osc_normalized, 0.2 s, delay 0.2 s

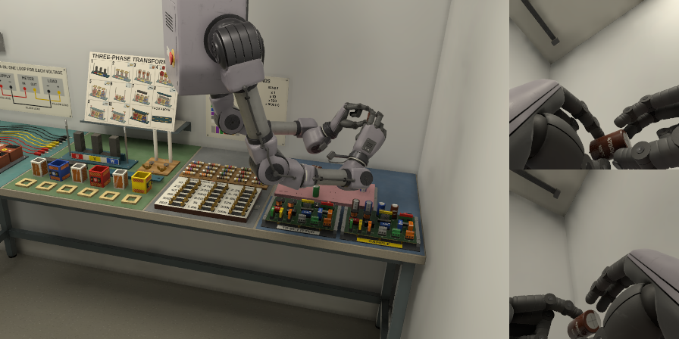R 556 -13 318, 54 81 23, 26 -42 87, 38, tips 15 20 125, 23 73 125, 5 73 125, -11 40 66, -27 38 60. L 573 20 324, 80 -58 13, 10 -8 -99, 9, tips 15 -30 124, 22 -64 125, 5 -45 63, -12 -43 56, -28 -40 51. Base. Camera -284 -1360 844, 29 86 -42, 95 -30 3

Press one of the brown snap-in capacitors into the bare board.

[0.000, 0.000, 0.000, 0.000, 0.000, 0.000, 0.34, 0.001, 0.036, 0.000, -0.003, -0.022, 0.000, 0.000, -0.022, 0.000, 0.000, 0.000, 0.000, 0.000, 0.000, 0.000, 0.000, 0.000, 0.000, 0.000, 0.000, 0.000, 1.00, 0.000, 0.000, 0.000, 0.000, 0.000, 0.000, 0.000, 0.000, 0.000, 0.000, 0.000, 0.000, 0.000, 0.000, 0.000, 0.000, 0.000, 0.000]
